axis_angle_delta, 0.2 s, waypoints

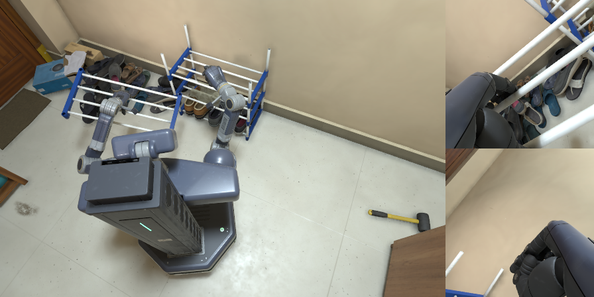R 558 -171 681, 73 40 -55, 48 26 84, 0, tips 22 44 81, 18 47 124, 6 43 75, -10 40 66, -23 38 60. L 579 274 488, 24 24 -94, -95 26 -18, 80, tips 15 0 125, 21 -97 126, 5 -94 125, -12 -96 122, -27 -93 108. Base. Camera -343 -234 1586, 48 1 -88, -8 -100 -5

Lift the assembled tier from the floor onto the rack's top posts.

right position: 0.0 0.0 0.0; thumb: 0.1 0.0 0.0; index: 0.0 0.1 0.1; middle: 0.0 0.0 0.0; ring: 0.0 0.0 0.0; little: 0.0 0.0 0.0
left position: -0.2 -0.9 1.0; rotation: -0.93 0.31 0.18 7.1; gripper: 6.6; thumb: -0.1 -2.8 -0.1; index: -0.1 1.5 0.2; middle: 0.0 0.8 0.0; ring: -0.1 0.6 0.1; little: -0.1 -0.1 0.0
base: 0.0 0.0 0.0
